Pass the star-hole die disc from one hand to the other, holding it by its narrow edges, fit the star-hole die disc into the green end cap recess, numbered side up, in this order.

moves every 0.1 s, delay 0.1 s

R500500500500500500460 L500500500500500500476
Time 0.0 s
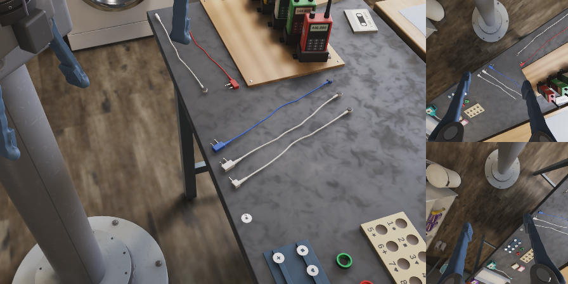C548 R446605355500600500544500590124e405559285 L495609416500600500543500590124e519567492

R505505500502502501460 L501504496499500501500
R513513501504505503460 L503510490496499503500
R523523501508509506500 L505518482493499506500
R533533502511513508460 L508525474489498509500
R540539503514515510460 L509529469487498510500
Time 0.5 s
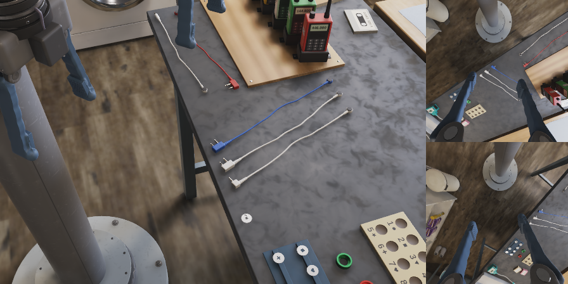C548 R449608355498600504547498588101e407562285 L496611413498600497543504590100e519570492

R543543503515517511460 L510532466486497511500
R545544503516517511460 L510533465486497511500
R545545503515518510460 L510533465485497511500
R545545502515518510464 L510533465485498512500
R545545503515518510500 L510533465485498511500
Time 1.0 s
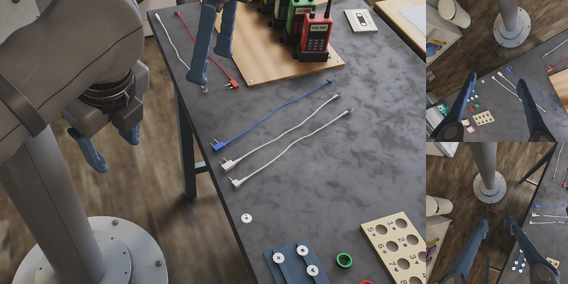C548 R467625356485595526567490574044e414578285 L499624400482596479537526589100e520583493

R546544503516518510500 L510534465485497512500
R546544503516518510500e516547515 L510534464485497511500
R546544503516518510500 L510534465485497511500
R546545503515518510500 L510533464485497511500
R545545503515518511500 L510533464485497511500
